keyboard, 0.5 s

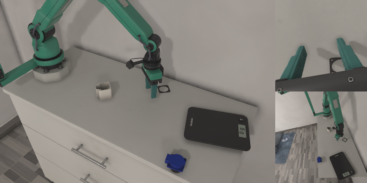R 48 646 804, 0 100 0, -29 0 96, 56. Camera 679, -1 63 78, 100 1 0

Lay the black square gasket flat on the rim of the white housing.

> d45 r8 w37 e7
